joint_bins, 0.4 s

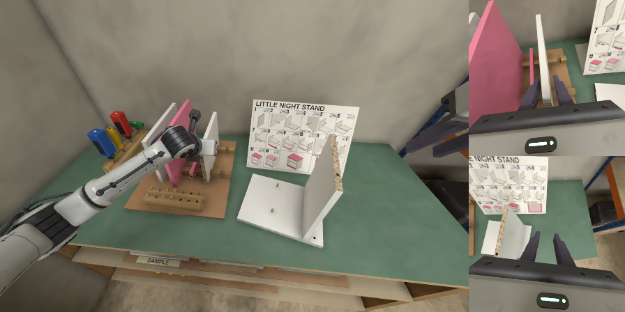R joints 101 73 -72 121 81 -99 58, 460 -363 357, 46 -14 -88, -25 -97 2, 36. L joints 46 31 -50 101 21 -78 49, 631 166 155, 70 -1 -71, -1 -100 0, 36. Torso joints 396. Base. Head 6 43. Camera 152 8 590, 72 7 -69, 10 -100 0

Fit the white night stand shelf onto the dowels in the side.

128 128 128 128 128 128 128 72 132 120 121 99 126 149 125 72 127 128 128 128 128 128
